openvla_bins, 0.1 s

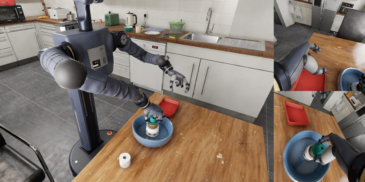R 87 159 870, 0 86 52, 97 -13 22, 44, tips 16 16 124, 24 76 125, 6 73 125, -10 43 56, -22 42 51. L 255 -5 987, -4 97 -23, -100 -3 5, 68, tips 15 -5 124, 24 -89 126, 6 -88 125, -10 -40 66, -21 -39 60. Base. Camera 689, 0 -85 -52

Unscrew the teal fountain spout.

128 127 128 129 132 130 114 127 122 129 128 131 128 128 131 129 128 128 128 128 128 128 128 128 128 128 128 128 182 128 128 128 128 128 128 128 128 128 128 128 128 128 128 128 128 128 128
